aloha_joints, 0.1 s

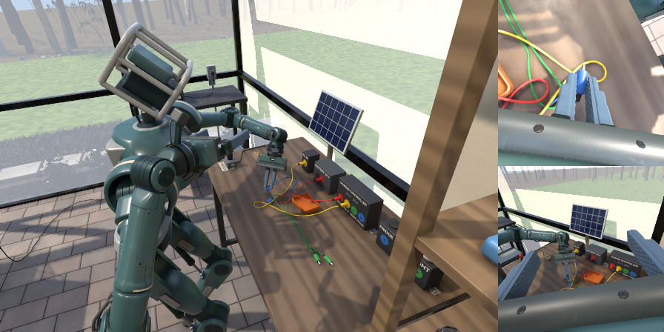R joints 15 68 49 139 -54 60 -5, 273 -206 1283, 52 85 -7, 84 -50 18, 110. L joints 60 55 -69 107 -75 76 -64, 386 150 878, -23 -53 -82, -94 33 4, 13. Torso joints 363. Base. Camera 355 -821 1575, -4 85 -52, 100 1 -6
[1.044, 0.964, -1.199, 1.869, -1.304, 1.333, -1.113, 0.12, 0.265, 1.183, 0.848, 2.433, -0.945, 1.049, -0.086, 1.00, 0.363, 0.000, 0.000, 0.000]

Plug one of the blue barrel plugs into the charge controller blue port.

[1.064, 0.950, -1.199, 1.886, -1.346, 1.253, -0.921, 0.00, 0.264, 1.181, 0.849, 2.433, -0.945, 1.050, -0.087, 1.00, 0.364, 0.000, 0.000, 0.000]
